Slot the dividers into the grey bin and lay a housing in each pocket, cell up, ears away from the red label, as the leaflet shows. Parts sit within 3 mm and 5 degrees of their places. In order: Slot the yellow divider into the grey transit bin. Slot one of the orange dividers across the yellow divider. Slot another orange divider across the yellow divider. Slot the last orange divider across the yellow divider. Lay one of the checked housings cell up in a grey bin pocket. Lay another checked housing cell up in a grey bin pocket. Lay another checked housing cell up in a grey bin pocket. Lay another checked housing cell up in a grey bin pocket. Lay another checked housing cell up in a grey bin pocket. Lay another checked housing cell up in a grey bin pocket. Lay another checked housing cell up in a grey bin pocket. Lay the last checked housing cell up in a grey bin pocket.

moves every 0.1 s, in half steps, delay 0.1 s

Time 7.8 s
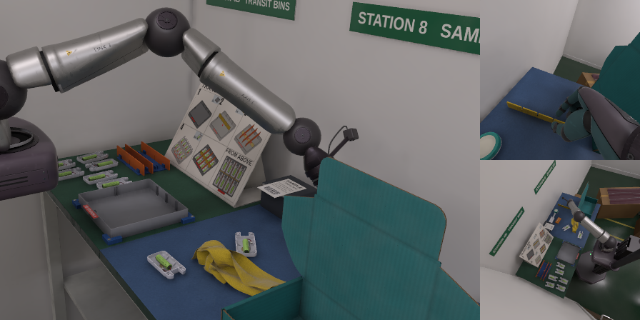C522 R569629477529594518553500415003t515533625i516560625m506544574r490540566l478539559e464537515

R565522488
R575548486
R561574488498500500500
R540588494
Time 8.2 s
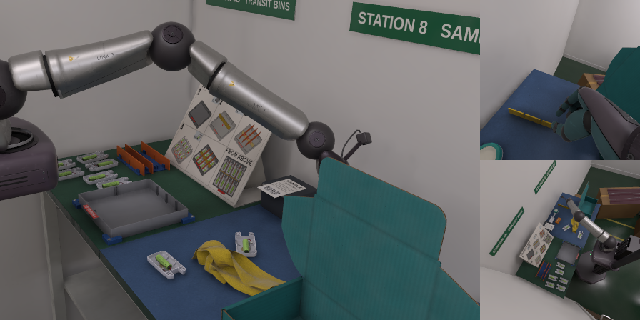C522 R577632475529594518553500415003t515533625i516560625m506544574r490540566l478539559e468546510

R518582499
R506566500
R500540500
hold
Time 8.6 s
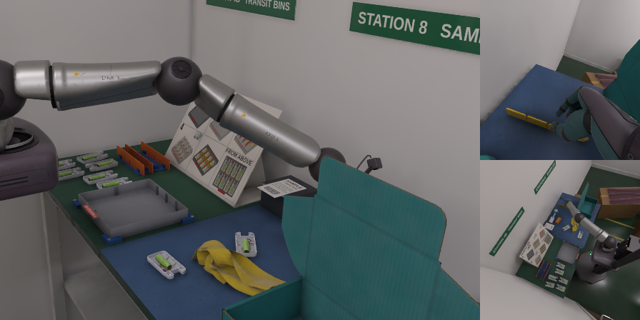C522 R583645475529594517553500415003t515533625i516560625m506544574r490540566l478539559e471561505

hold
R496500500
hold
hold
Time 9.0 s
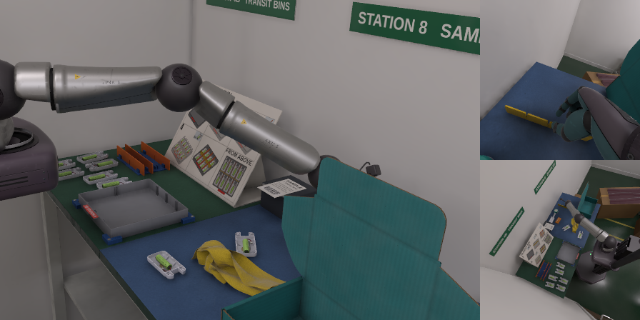C522 R583648474529594518552500415003t515533625i516560625m506544574r490540566l478539559e472564505

R498500500
R498504500502502500500
R498510500
R498512500
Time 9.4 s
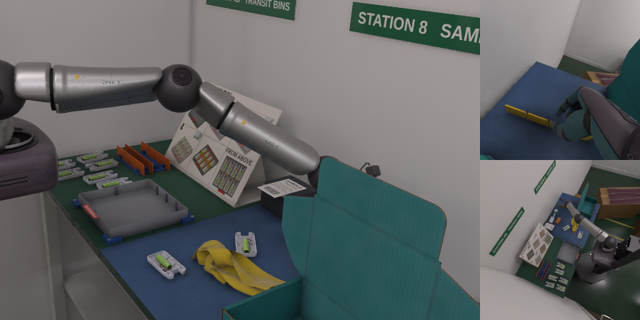C522 R583648475529594518552500415003t515533625i516560625m506544574r490540566l478539559e472564505

R498514502
R496514502
R496514500
R496512500
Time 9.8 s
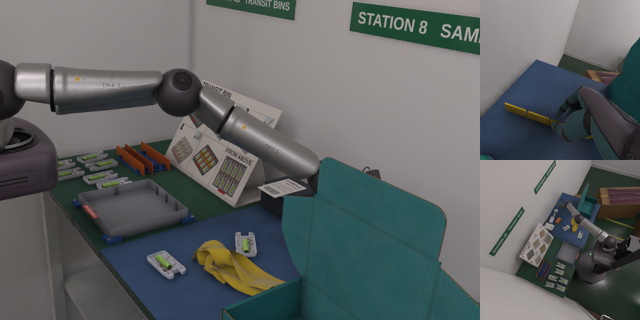C522 R583651475529594518552501414003t515533625i516560625m506544574r490540566l478539559e472566504

R498512500
R498514500
R498514500
R498512500
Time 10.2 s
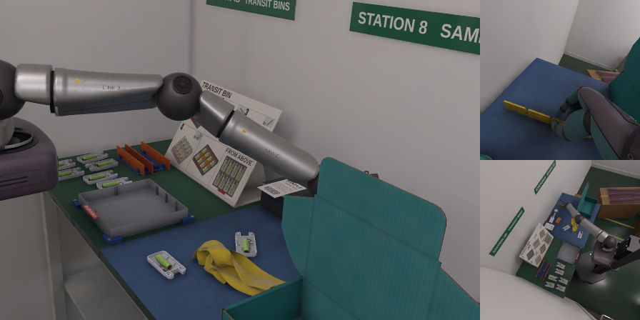C522 R583653475529594518552501414003t515533625i516560625m506544574r490540566l478539559e472568504

hold
hold
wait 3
R496498498
R494496498
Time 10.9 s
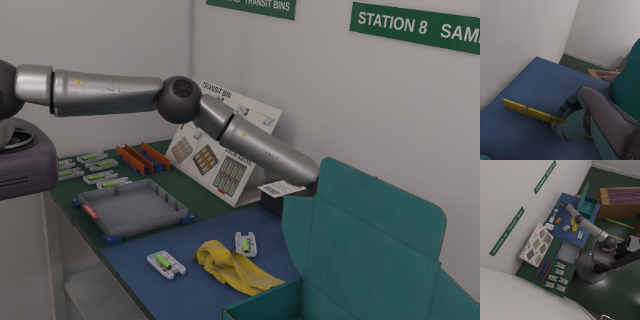C522 R583655475529594518552500414003t515533625i516560625m506544574r490540566l478539559e472570503

hold
hold
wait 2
Rt500506500i500496500
hold
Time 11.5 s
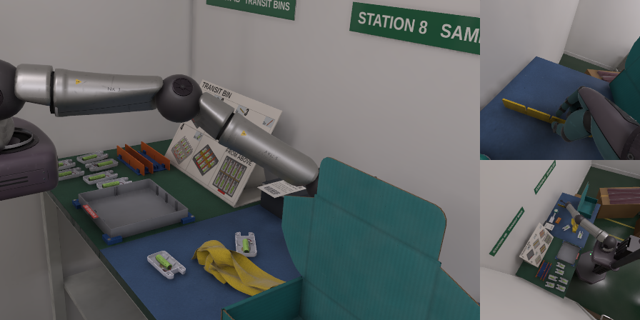C522 R582655475529594518552501414003t515533625i516560625m506544574r490540566l478539559e472569504

Rt500506500i500495500
Rt500505500i501495500
R498492500t500505500i501495500
R498480500t500503499i500498499
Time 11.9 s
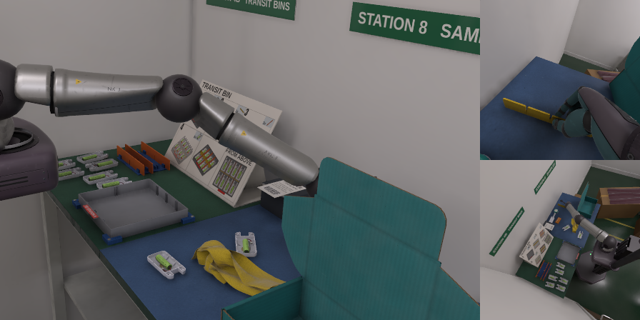C522 R582655475529594518552501414000t515539625i516556626m506544574r490540566l478539559e472569504

R498462500t501506498i501495498m500500498r500500498l501500498
R498440500m500500497r500500497
R496430500t500507498i501493498m500500497l501500497
R496430500m500500497r500500497
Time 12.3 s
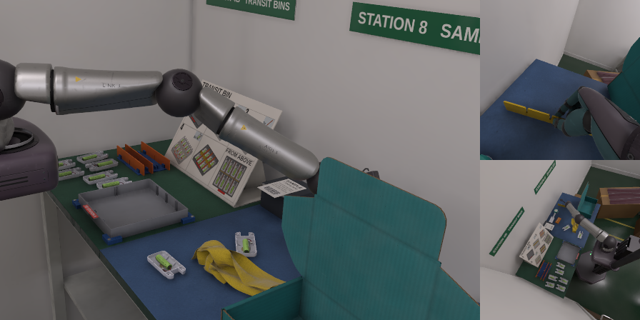C522 R582650475529594518552500414000t515541625i516555626m506544573r490540564l479539558e472565504

R496444500
R498464500t501506498m500500497r500501498l500501498
R498482500
hold
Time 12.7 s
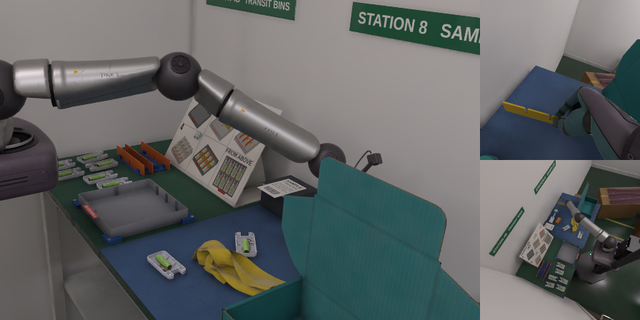C522 R582641475529594518552500414000t515541625i516555626m506544570r490540562l479540556e471558506

hold
R475490511
R447482527500498500500
R407482549500492500500
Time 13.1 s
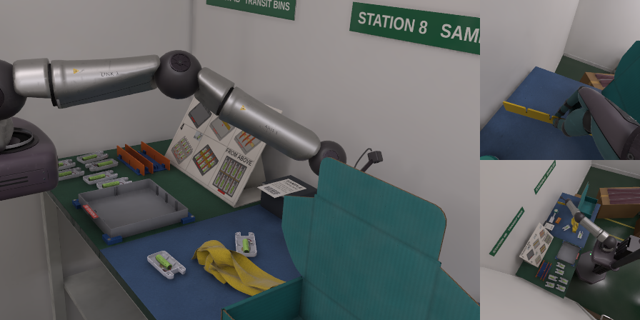C522 R581640475529594518552501414000t515541625i516554626m506544568r490541561l479540555e470554509

R376486565498484500500
R354494576498474500500
R344498581498466500500
R342500581498458502500
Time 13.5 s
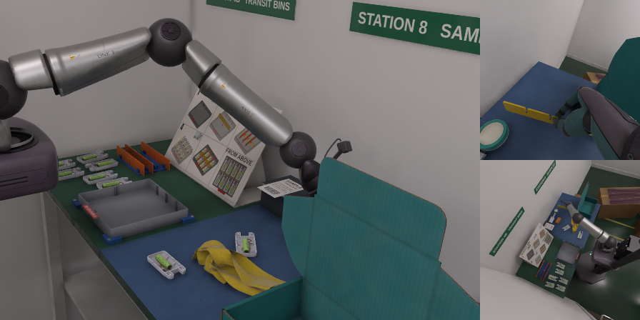C522 R565638484528594520558500418000t515541625i516554626m506544568r490541561l479540555e463540518

R341500583498452502500
R342500583498446502500
R343500585498444500500
R344500583498440500500
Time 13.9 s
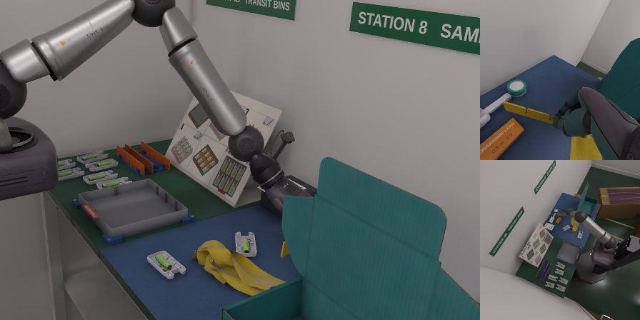C522 R540638497523594524576499435000t515541625i516554626m506544568r490541561l479540555e454521518

R344498583498438500500
R346498583498436500500
R346498583498436500500
R346500583498436500500
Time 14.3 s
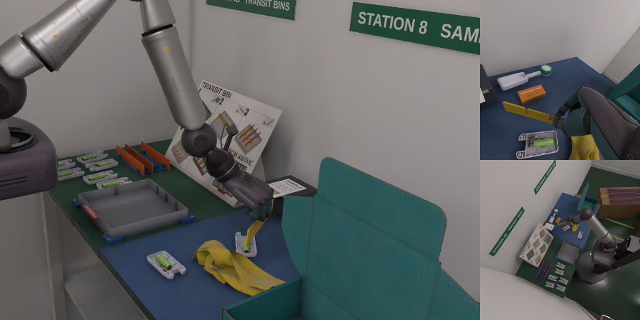C522 R515638510514595528593497463000t515541625i516554626m506544568r490541561l479540555e449509512

R346500581498436500500e474476505
R344500581498436500500
R344500583500438500500
R344500583500442500500
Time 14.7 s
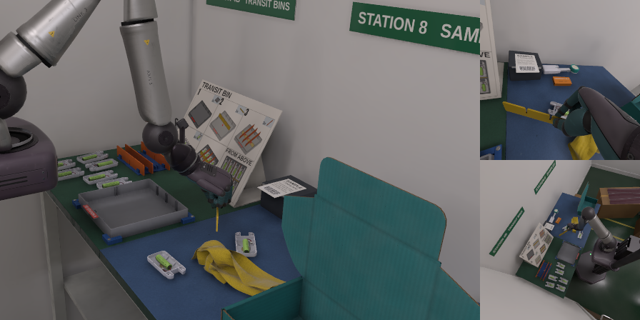C522 R487638526503595530600496502000t515541625i516554626m506544568r490541561l479540555e443504514

R346500583500444498500
R346500581500448498500
R348500581500452498500
R352500577500458500500
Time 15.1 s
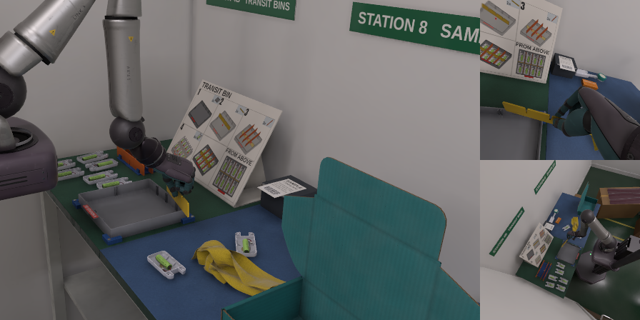C522 R465638537496596529596495529000t515541625i516554626m506544568r490541561l479540555e439504519

R364504572500464500500
R391514556500474500500
R422522539500484500500e475532562
R455522521500492500500e487530545
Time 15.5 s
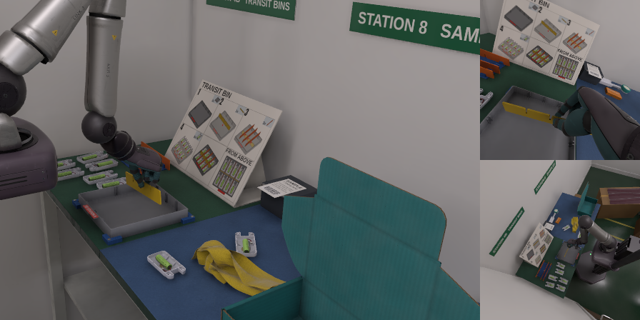C522 R443638549491596527588495548000t515541625i516554626m506544568r490541561l479540555e432505529

hold
R492504500502498500500
hold
hold
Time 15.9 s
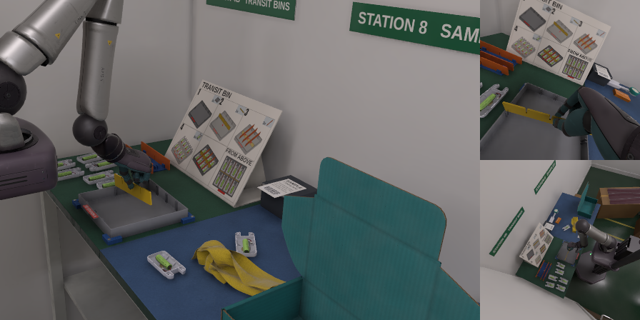C522 R438641552490596527586495551000t515541625i516554626m506544568r490541561l479540555e430508535

hold
R500502496
R502506494502502500500
R502510492
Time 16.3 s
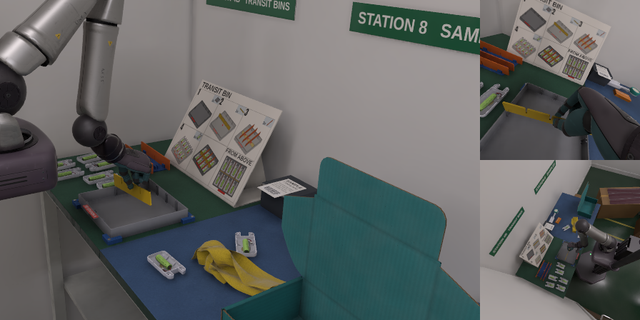C522 R437641552489596527586495551000t515541625i516554626m506544568r490541561l479540555e430509535

R502512492502504500500
R500512494502506500500
R500512496500508500500
R498514498
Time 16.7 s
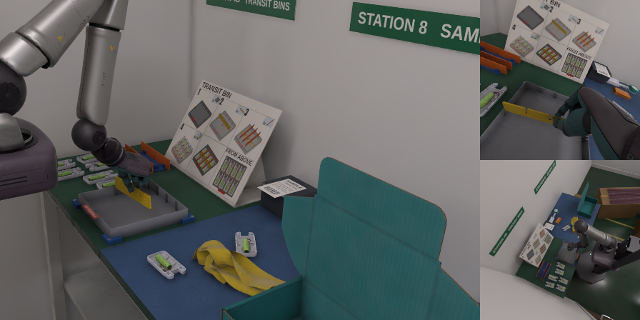C522 R438643551490595528587494549000t515541625i516554626m506544568r490541561l479540555e432512536

R498514500502502502500
R498516500504498502500
R500514500506498504500
R500514498508498506500
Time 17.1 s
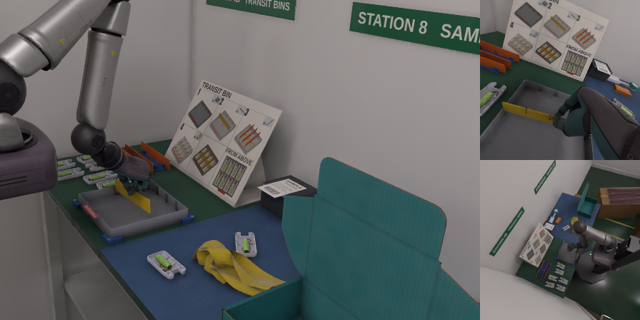C522 R438646551490595529587495548000t515541625i516554626m506544568r490541561l479540555e434515538

R500514496508500508500
R500514496510500507500t503506498i501494498r500501499
R500514496508500506500
R502516494506500504500
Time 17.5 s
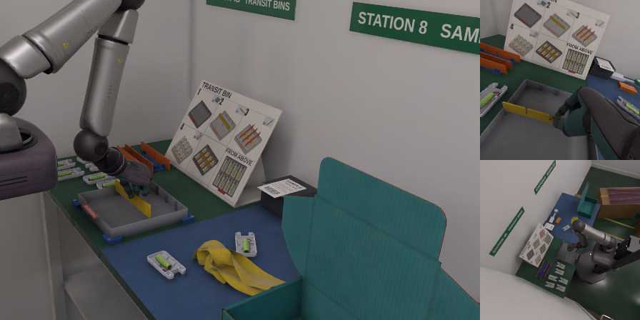C522 R438648551486593534588496548000t515541625i516554626m506544568r490541560l479540555e438519537

R502514494506500504500
R502516496
R500514496
R500514496
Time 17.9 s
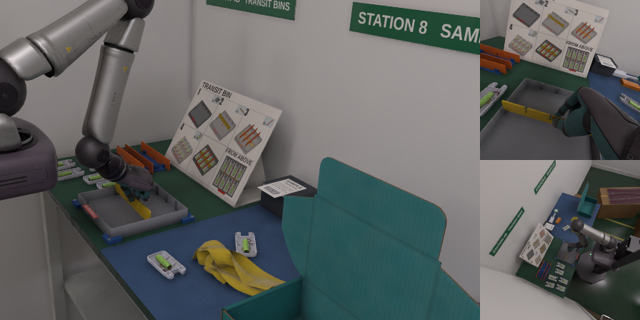C522 R438651551485592536588496548000t515541625i516554626m506544568r490542560l479540555e442523537

R500514498
R500516498
R498516498
R500510498502500500500
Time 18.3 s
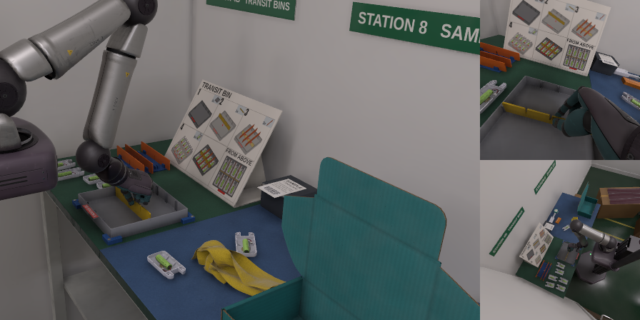C522 R438653551484592536588496548000t516540625i516554626m506544568r490542560l479540555e444526537

hold
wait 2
Rt501505499i501495499
Rt500502500i500498500
Rt500499500i500501500
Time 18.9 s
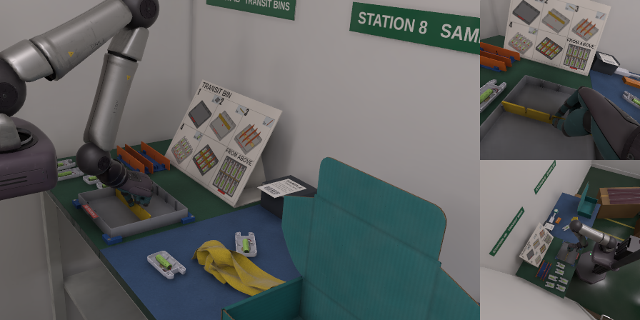C522 R438654551484591537588495548000t516540625i516554626m506544568r490542560l479540555e445528538

Rt500497500i500503500
Rt500495499i499505499
Rt500493499i499506499m500500502r500500502l500500502
Rt499495500i499504500m500499503r500498503l500499503
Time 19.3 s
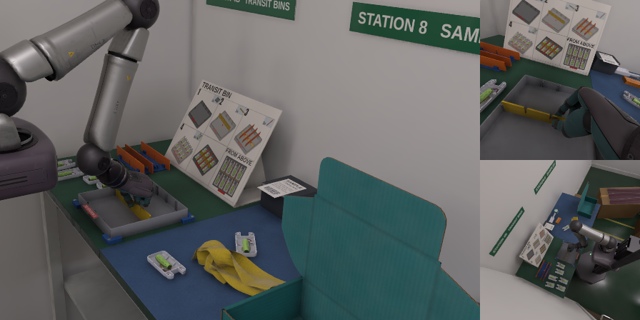C522 R438654551484591537588496548000t516538625i516557626m506544568r490542560l479540555e445528538

Rm500500505r500499505l500499504
R500496498t499500500m500499503r500499503
R500474500m500500502r500500502
R504446508504500494500m500500502r500500501
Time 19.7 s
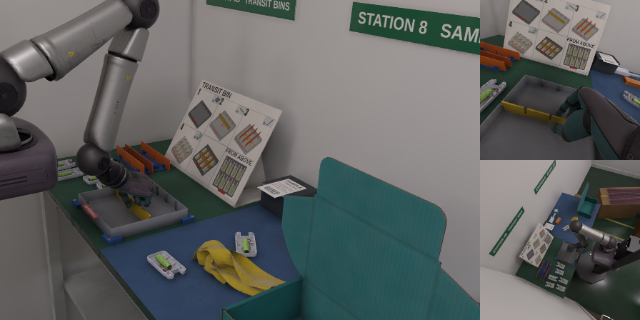C522 R438654551484592537588496548004t515533625i515561626m506543573r490540565l478539559e445528538

R520426539511504481500m500501501l501500501
R540420576522508465500r500500501
R556432611531512448500e445498549
R568448630536514436500
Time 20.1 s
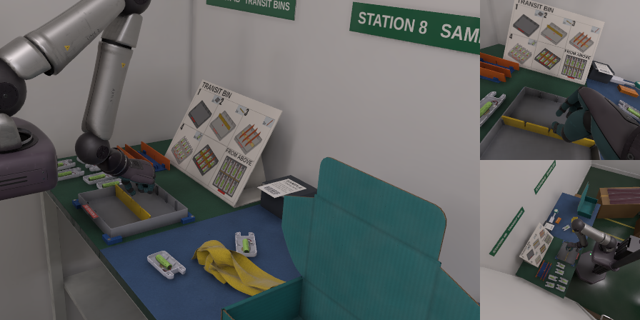C522 R441645556492591542588486546004t515533624i515561626m506544574r490540566l479539559e440520537

R570460640536516432500
R570468638534516432500
R563472623529514444500
R554476603522510457500
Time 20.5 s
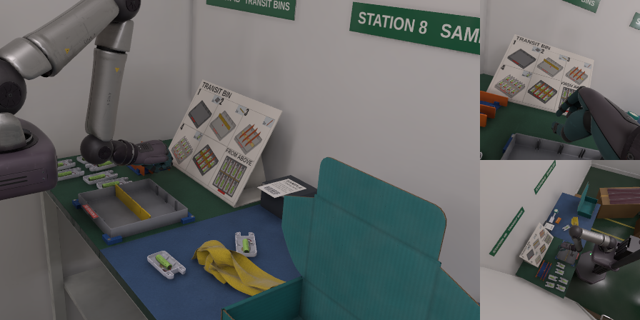C522 R453637579526578557579449534004t515533624i515561626m506544574r490540566l479539560e432526547

R536484568512506473500
hold
hold
hold
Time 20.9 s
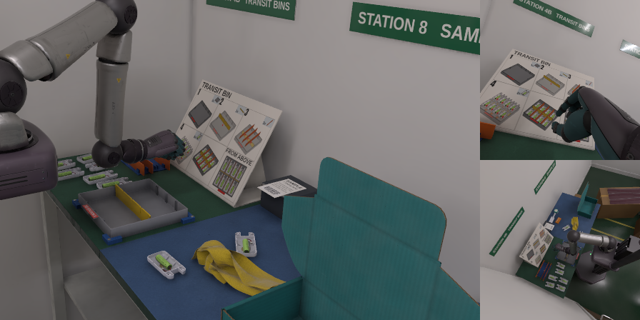C522 R461634593542566562569432525004t515533624i515561626m506544574r490540566l479539560e430533552

hold
R500498498
hold
R502498496
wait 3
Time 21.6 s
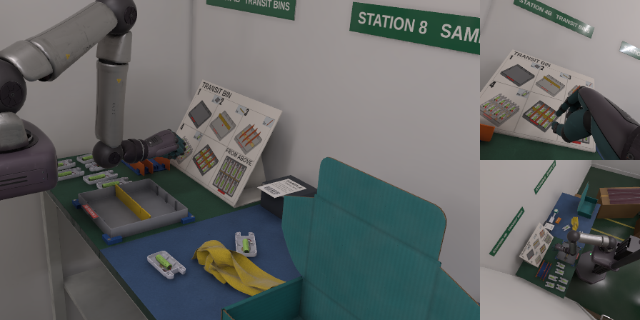C522 R461633593542566563569432525004t515533624i515561626m506544574r490540566l479539560e430533552

hold
B498502500
B492508500
B482518500
R496498498 B473528500
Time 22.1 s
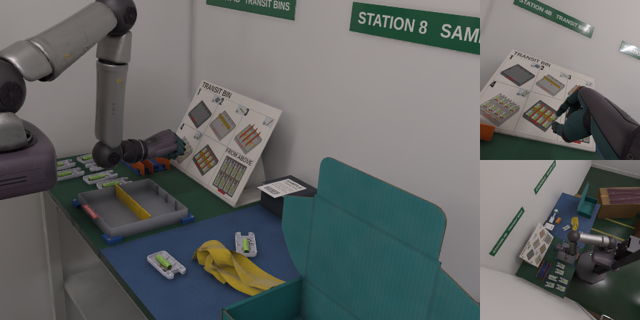C522 R460634593542566563569432525004t515533624i515561626m506544574r490540566l479539560e428533553

B465537500
B459543500
B455546500
B455546500
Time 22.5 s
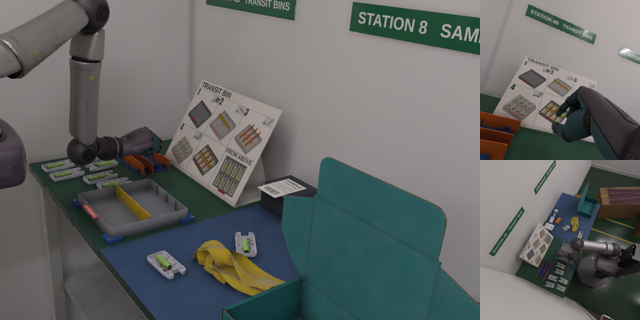C522 R441633596542566563569432525004t515533624i515561626m506544574r490540566l479539560e409533556

B457544500
B461540500
B467534500
B475525500
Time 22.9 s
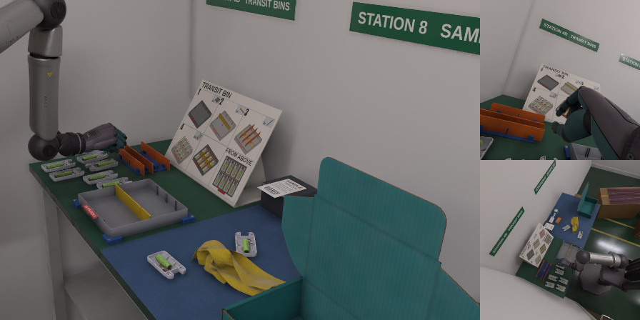C522 R415634601542566563569432525004t515533624i515561626m506544574r490540566l479539560e384533560

B485515500
hold
hold
hold
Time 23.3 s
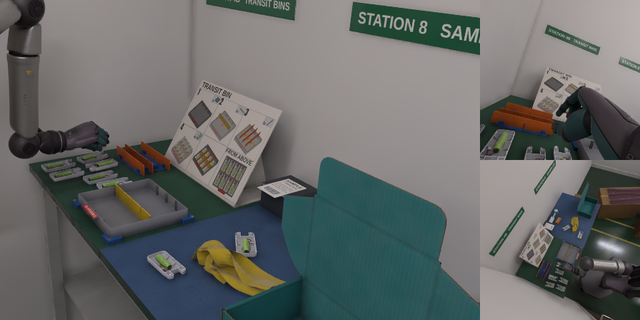C522 R405633602543565563569432525004t515533624i515561626m506544574r490540566l479539560e374533562

hold
hold
hold
hold
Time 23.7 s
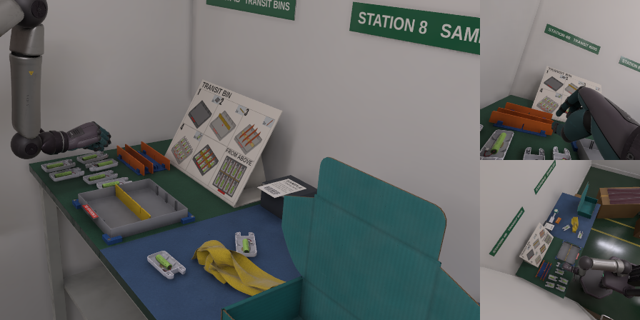C522 R406634602542566563569432525004t515533624i515561626m506544574r490540566l479539560e374533562

hold
R513504517499496512500
R526508541495492526500
R542512564493484546500
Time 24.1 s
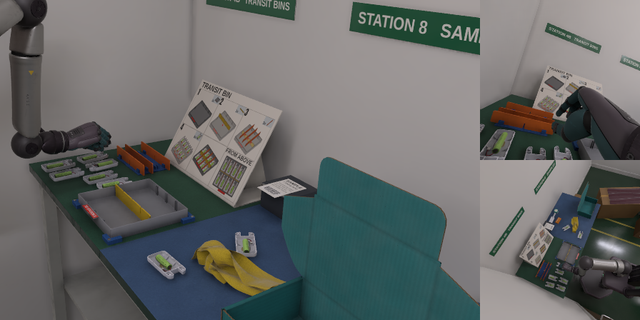C522 R406634604540567563570434526004t515533624i515561626m506544574r490540566l479539560e374533562

R551516577487478561500
R555518581484474571500
R555520581480472575500
R555526579478474573500
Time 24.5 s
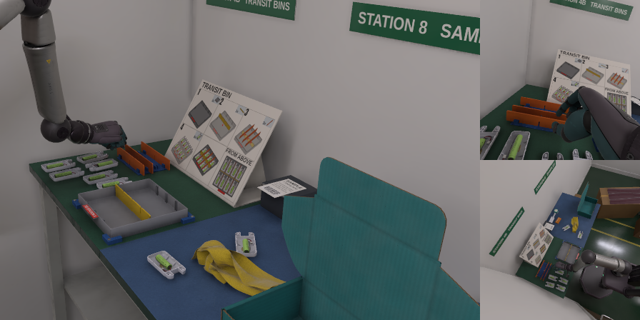C522 R413638617509579561584461538004t515533624i515561626m506544574r490540566l479539560e380525554

R554532575478476565500
R547538557483482547500
R538540540488490529500
R523530521495496514500
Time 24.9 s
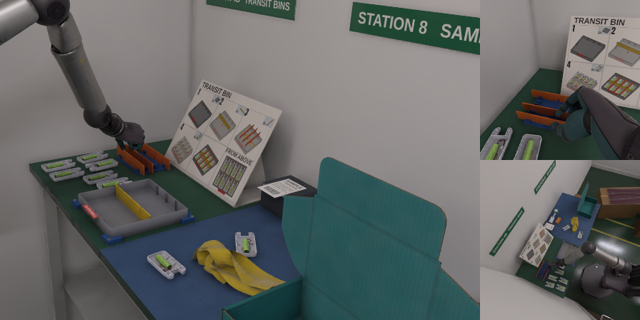C522 R419644628474582551586496551004t515533624i515561626m506544574r490540566l479539560e394529542

hold
hold
hold
hold
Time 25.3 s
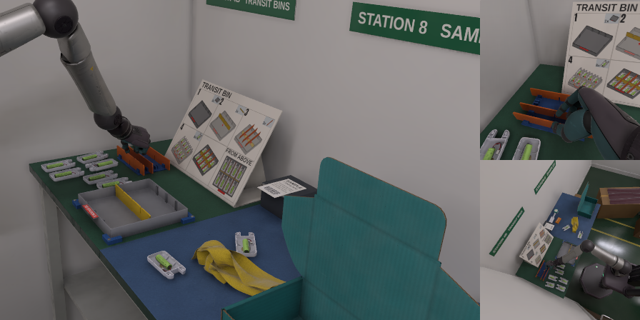C522 R421647630470582549585500552004t515533624i515561626m506544574r490540566l479539560e399535539

R500500496
R500504498
R500508498
R500512498498498500500
R500514498
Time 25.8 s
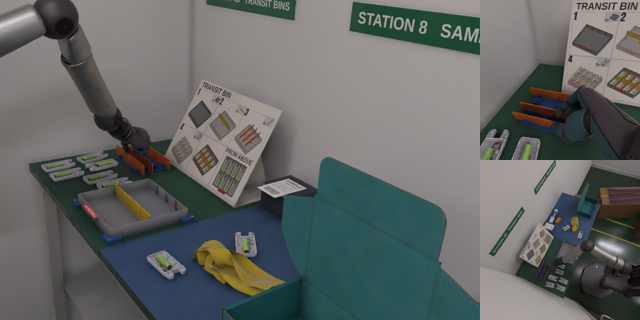C522 R421648630470582549585500552004t515533624i515561626m506544574r490540566l479539560e399535539

R500514498
R500514498500500500500
R500512498
R500514498
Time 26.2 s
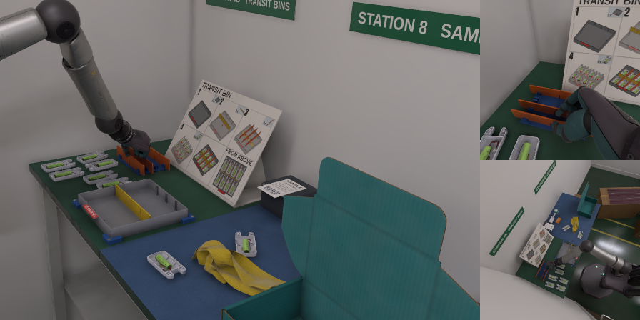C522 R421651631470582548585500553004t515533624i515561626m506544574r490540566l479539560e400538540

R500514496
R500514496
R500510498
R500506498
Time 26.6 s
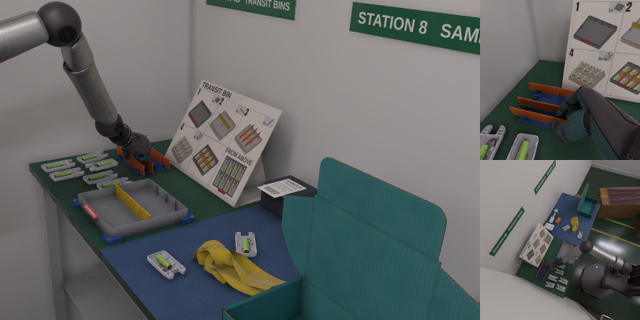C522 R421653630470582548585501553004t515533624i515561626m506544574r490540566l479539560e400540540

hold
hold
hold
Rt500504500i501494500
hold
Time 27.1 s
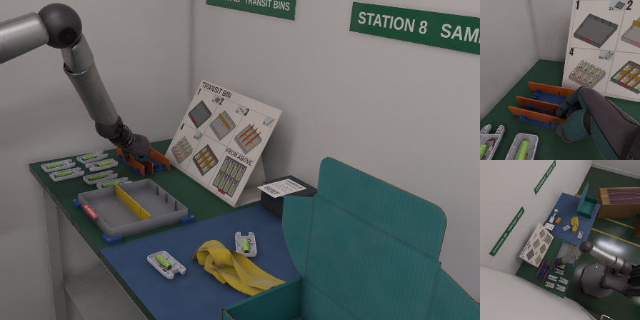C522 R421654630470582548585500553003t515534624i516560626m506544574r490540566l479539560e400541540

Rt500504500i501493499
Rt500504500i501494499
Rt500504500
R500486498t500500499i500499500
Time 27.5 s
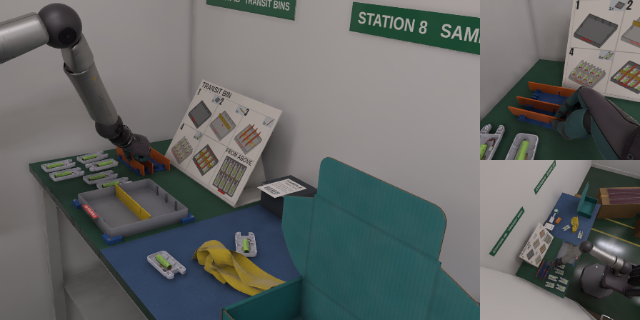C522 R421654630470582548585500553000t515538624i517554626m506544574r490540566l479539560e400541540

R500474498t500504498i500496498m500500499r500500499l500500499
R500452498m500500497r500500497l500500497
R498436498t501505499i501495499
R498432496m500500497r500500497
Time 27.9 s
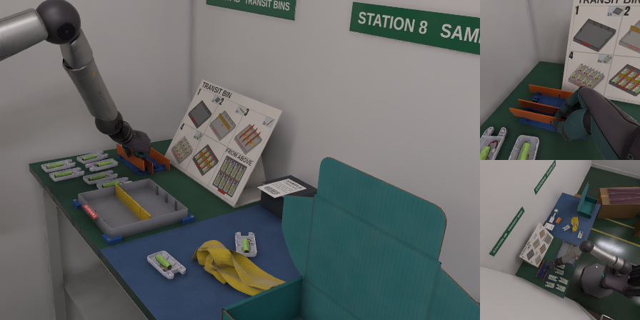C522 R421650631470582549585500552000t515538624i516553625m506544572r490540564l479539558e400538540

R500440496m500500497r500500497l500500498
R500460496i501495498m500500497r500501498l500501498
R500478498
hold
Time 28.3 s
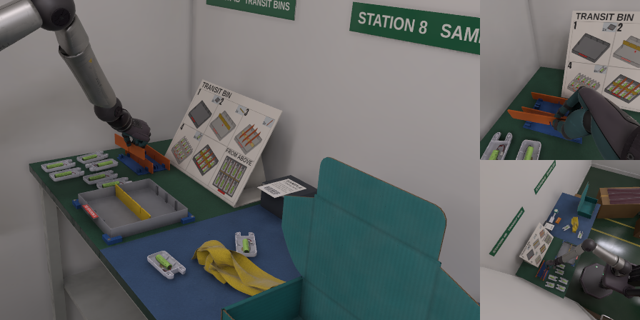C522 R421641630470582548585500552000t515538624i517552626m506544569r490540561l479540555e398531538

hold
hold
R505486474
R509478445500502500500
R518478401500516500500
